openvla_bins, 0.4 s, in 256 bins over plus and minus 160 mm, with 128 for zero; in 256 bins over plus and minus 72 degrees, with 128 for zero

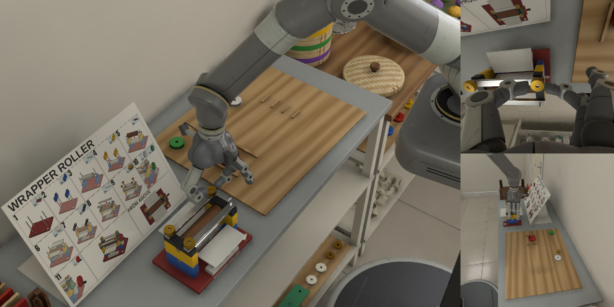R -46 90 1673, -2 77 63, 73 -42 54, 25, tips 0 -26 157, 30 100 174, 0 23 160, -30 101 174. Base. Camera 1397, -2 -70 -71

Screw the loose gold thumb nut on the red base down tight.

127 128 128 130 63 75 42 128 128 128 128 138 120 128 128 128 128 137 121 128 128 128
